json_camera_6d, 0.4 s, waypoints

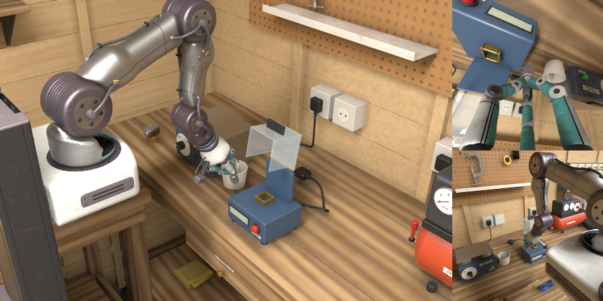R 9 50 1386, 41 54 73, -51 -53 68, 5, tips 0 -9 122, 7 4 123, -9 5 123. Camera 899, -1 -86 -51
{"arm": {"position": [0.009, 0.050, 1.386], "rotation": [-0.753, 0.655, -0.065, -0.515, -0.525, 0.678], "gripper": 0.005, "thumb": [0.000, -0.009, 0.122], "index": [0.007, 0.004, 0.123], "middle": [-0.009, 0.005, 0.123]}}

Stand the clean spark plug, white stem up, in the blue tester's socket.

{"arm": {"position": [0.027, 0.068, 1.335], "rotation": [-0.865, 0.489, 0.116, -0.260, -0.634, 0.728], "gripper": 0.000, "thumb": [0.000, 0.002, 0.116], "index": [-0.009, -0.005, 0.112], "middle": [0.007, -0.004, 0.111]}}
